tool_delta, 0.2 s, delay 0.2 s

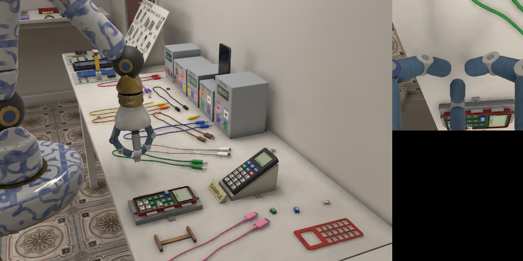R -155 516 875, 1 100 -2, 97 -1 -24, 18, tips 0 -17 133, 15 9 133, -15 8 133. Base. Camera 567, 0 45 89, 100 0 0

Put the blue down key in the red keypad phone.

R604450497500501471501t500500500i500500500m500500500
